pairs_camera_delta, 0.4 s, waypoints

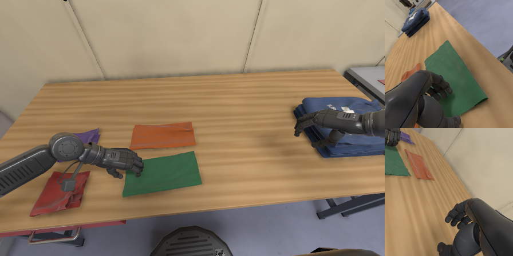R 361 32 515, -13 53 84, -71 -64 29, 41, tips 14 19 124, 21 75 125, 4 75 126, -13 76 122, -28 78 109. L -228 168 588, 1 63 77, -99 14 -10, 44, tips 15 -17 124, 21 -77 125, 4 -76 125, -13 -77 122, -27 -79 109. Base. Head -6 49. Camera 1389, 0 -64 -77

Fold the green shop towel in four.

R: position x=+0 y=+0 z=+0 grip=-1 thumb thumb_x=+0 thumb_y=+0 thumb_z=+0 index index_x=+0 index_y=-1 index_z=+0 middle middle_x=+0 middle_y=+0 middle_z=+0 ring ring_x=+0 ring_y=-1 ring_z=+0 little little_x=+0 little_y=-1 little_z=+0 | L: position x=+0 y=+8 z=+11 grip=+1 thumb thumb_x=+0 thumb_y=+0 thumb_z=+0 index index_x=+0 index_y=+0 index_z=+0 middle middle_x=+0 middle_y=+0 middle_z=+0 ring ring_x=+0 ring_y=+0 ring_z=+0 little little_x=+0 little_y=-1 little_z=+0 | base forward=+0 left=+0 turn_left=+0.0
